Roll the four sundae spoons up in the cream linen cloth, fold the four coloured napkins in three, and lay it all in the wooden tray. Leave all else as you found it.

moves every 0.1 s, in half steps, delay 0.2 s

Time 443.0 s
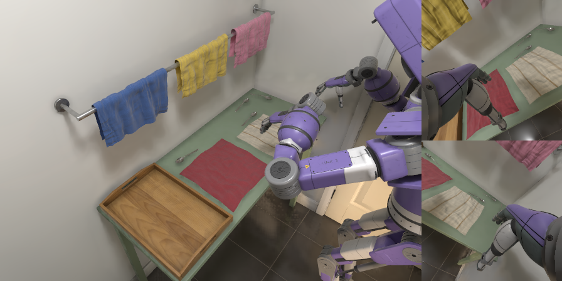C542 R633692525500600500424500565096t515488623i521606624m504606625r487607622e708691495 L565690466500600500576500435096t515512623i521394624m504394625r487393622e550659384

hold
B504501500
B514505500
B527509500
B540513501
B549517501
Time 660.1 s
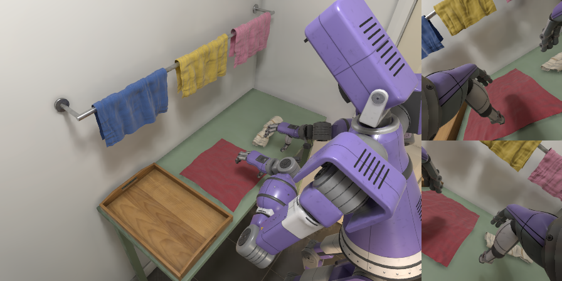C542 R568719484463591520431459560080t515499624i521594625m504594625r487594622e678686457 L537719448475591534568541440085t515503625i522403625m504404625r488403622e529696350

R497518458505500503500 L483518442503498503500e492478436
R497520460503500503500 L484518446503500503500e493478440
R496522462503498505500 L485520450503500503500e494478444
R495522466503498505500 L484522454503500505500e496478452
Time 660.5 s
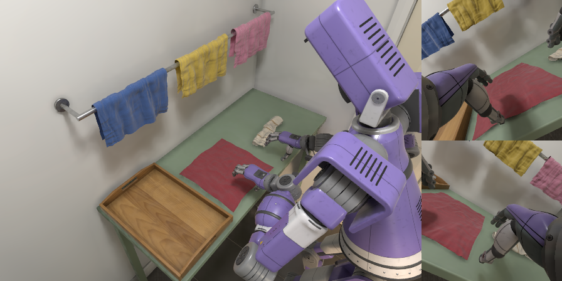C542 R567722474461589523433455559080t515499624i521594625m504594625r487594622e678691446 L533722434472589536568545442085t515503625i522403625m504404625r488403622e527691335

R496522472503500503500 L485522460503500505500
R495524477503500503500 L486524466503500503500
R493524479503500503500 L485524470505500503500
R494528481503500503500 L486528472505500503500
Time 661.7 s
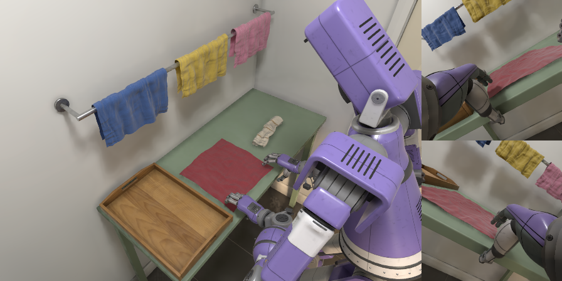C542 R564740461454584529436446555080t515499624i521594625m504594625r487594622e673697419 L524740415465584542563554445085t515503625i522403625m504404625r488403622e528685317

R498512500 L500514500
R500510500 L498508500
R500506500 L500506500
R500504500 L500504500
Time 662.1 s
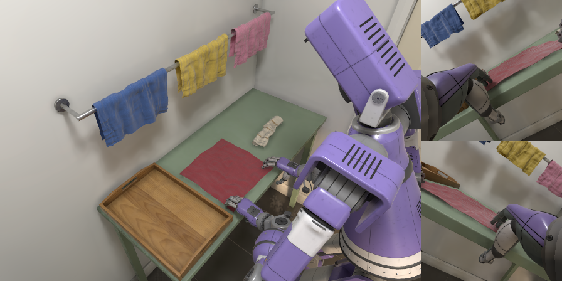C542 R563744461453584529436446555080t515499624i521594625m504594625r487594622e671697416 L524745415465584542563554445085t515503625i522403625m504404625r488403622e528686319

R500502502
R500502502 L500502500
R500502500
hold
hold
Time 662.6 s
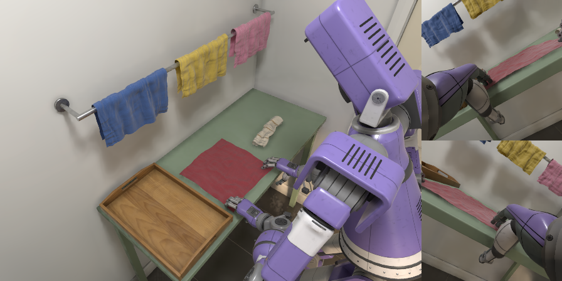C542 R563745461453583529437445555080t515499624i521594625m504594625r487594622e671698415 L524746415465584542563554445085t515503625i522403625m504403625r488403622e529686319

hold
R500502500
R500504500m501500501 Lm500501501
hold
hold
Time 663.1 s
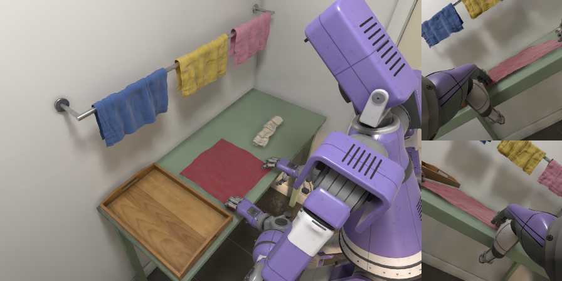C542 R563746461453583529437445555080t515499624i521594625m504595625r487594622e671698415 L524746415465584542563554445085t515503625i522403625m504403625r488403622e529686319

Rm500498500
hold
Rm500497500
Re504500520
Rm499497500e508500535
Rt500502500i500497500m499496500r500498500e509500539 Lt500498500i499504500m500503500r500502500
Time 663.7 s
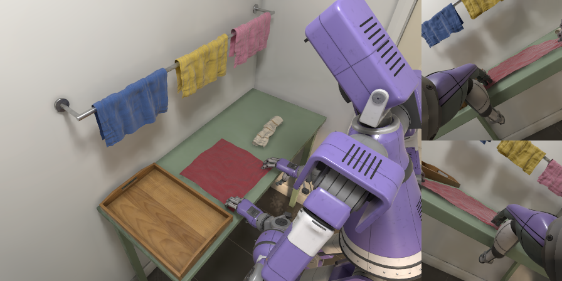C542 R563746461453583529437445555081t515499624i521594625m505596625r487594622e671698414 L524746415465583542563555445085t515503625i522403625m504403626r488403622e529686319

R503498497t500508500i500492500m500491500r500492500 L502500500t500493500i499509500m500508500r500508500
R505496497t500512500i500488500m500488500r500488500 L505496497t500489500i500513500m500512500r500511500
R505496495t500511500i500488500m500488500r500488500 L507496494t500490500i500513500m500512500r500511500
R505500495t500511500i500488500m500488500r500488500 L505498495t500490500i500513500m500512500r500512500
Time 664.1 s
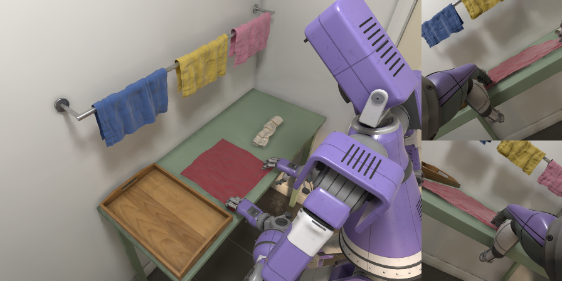C542 R564745461453583529437445555072t515504625i521590625m504592625r487589622e672697420 L524746415465583543563555445076t515498625i521409625m504406625r488408622e529686319

R505500495t500510500i500488500m500488500r500488500 L505500495t500490500i500513500m500512500r500512500
R505502497t500497500i500488500m500495500r500488500 L505500495t500491500i500512500m500512500r500512500
R507502496i500488500m500502500r500487499 L507502494t500503499i500505500m500512499r500512500
R507504496t500501500i500498500m500499500r500498499 L507504494t500498499i500501499m500501499r500503499
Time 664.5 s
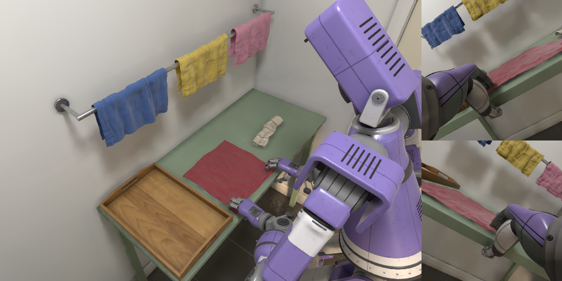C542 R565744460453583529437445554052t515513625i521579626m504582626r487578622e674697420 L525744415464583543563555445055t515489625i521421625m504417626r488421622e529686318

R505504495t500509499i500497499m500497499r500497499 L507504494t501492499i500504499m500502499r500503499
R505504495t501515498i500494498m500494499 L505502495t501491500
R505500495t500502500i500493500m500496500r500495500 L505500495i500505500m500503500r500501500
R505500497t500498500i500499500m500493500r500495500 L505500495t500495500i500505500m500503500r500501500
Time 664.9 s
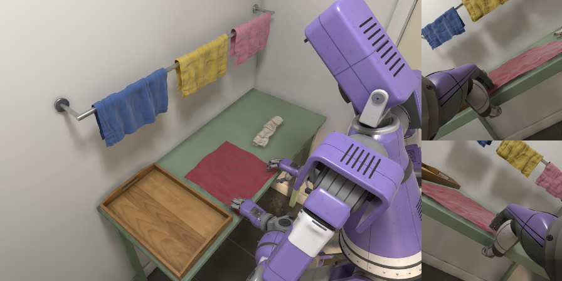C542 R566743459453583529437445554046t515516624i521576626m504580625r487575622e675696419 L527744414464583543563555445048t515485624i521424625m504420625r488424622e529686318

R505500497i500501500m500489501r500495500 L505498497t500495500i500505500m500504500
R505500497t500502500i500497499m500501500 L505498497t500495500i500506500m500504500r500501500
R505500495t500508499i499494499m500500499 L505498495t500494499i500507499m500504500
R505500495t500504500i500496500m500498499r500496500 L503498495t500493499i500507499m500505500r500501500
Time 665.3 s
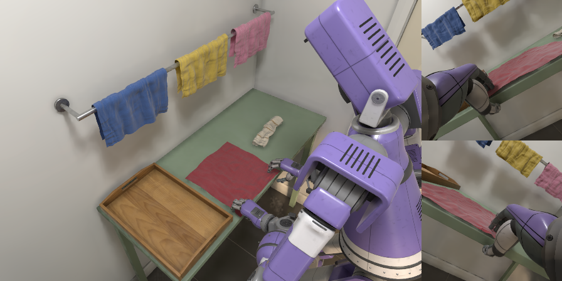C542 R567742458453583529437445555042t515517624i521574625m504575626r487570622e676695419 L528743413465583542563555445038t516479624i521428625m504424625r488425622e529685317

R503498497t500504501i500497501m500499500e505496505 L503498497t500492498i500508498m500505499r500502500
R503498497t500502501i500497501m500501501e504498507 L505498497t499499501i500503501m500503501r500505500
Rt500504500i500496500m500501500 L505498497t499505501m500504501
R502500500500500502500t500501500i500498500m500499500r500497499 L503498497500500502500m500504501r500505500
